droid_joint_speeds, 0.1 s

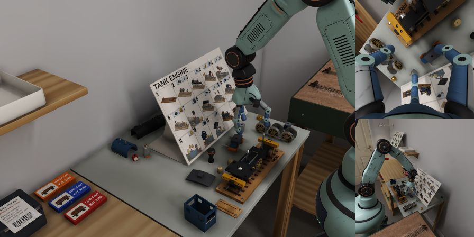R joints 31 16 119 0 48 -30, 287 -205 97, -20 3 -98, 98 -3 -20, 93, tips 0 -55 147, 47 27 147, -47 27 146. Torso joints 243. Base. Camera 244 832 744, 24 -82 -52, -96 -26 -3

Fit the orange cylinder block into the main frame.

[-0.13, 0.16, -0.17, 0.03, 0.12, 0.63, 0.34, 0.000, 0.000, 0.000, 0.000, 0.000, 0.000, 0.000, 0.000, 0.000, 0.000, 0.000, 0.000, 0.00]
